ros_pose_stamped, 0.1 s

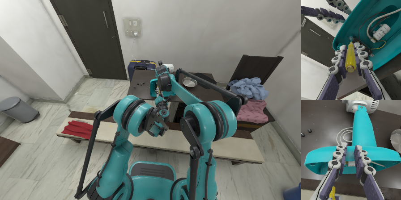R 769 -22 213, 72 -4 -70, -4 -100 2, 17. L 662 -4 161, 98 17 -11, 7 -79 -61, 14. Camera 51 7 766, 64 6 -77, 9 -100 0
right_pose: {position: {x: 0.7690, y: -0.0219, z: 0.2130}, orientation: {x: 0.921, y: -0.013, z: 0.390, w: 0.019}}
right_gripper: {position: 0.0170}
left_pose: {position: {x: 0.6616, y: -0.0039, z: 0.1605}, orientation: {x: -0.722, y: 0.180, z: -0.612, w: 0.268}}
left_gripper: {position: 0.0144}

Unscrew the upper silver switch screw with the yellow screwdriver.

right_pose: {position: {x: 0.7690, y: -0.0220, z: 0.2102}, orientation: {x: 0.922, y: -0.015, z: 0.386, w: 0.017}}
right_gripper: {position: 0.0171}
left_pose: {position: {x: 0.6617, y: -0.0061, z: 0.1589}, orientation: {x: -0.655, y: 0.356, z: -0.522, w: 0.414}}
left_gripper: {position: 0.0000}
